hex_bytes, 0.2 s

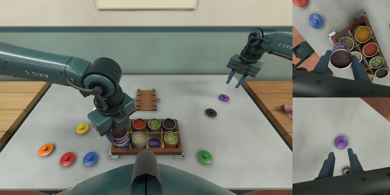R 405 396 477, 0 100 0, 71 0 -70, 32. L -85 367 208, -1 100 0, 71 1 71, 49. Base. Head 0 46. Camera 500, 0 72 70, 100 0 0

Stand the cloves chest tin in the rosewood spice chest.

800800800800800800B5F6A29E480780080C7FFA45800800800800800
